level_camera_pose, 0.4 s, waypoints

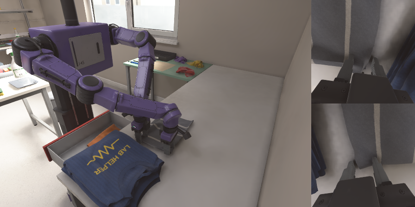R 68 613 616, 2 100 4, 47 -4 88, 44. L -69 613 695, 2 100 4, -55 5 -83, 44. Base. Camera 1416, 0 50 86, 100 0 0
R517653404502600504547496588044 L483653424502600504445505417044 B500500500

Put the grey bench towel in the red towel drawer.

R517656404502600503547496588044 L481656425502600504445505417044
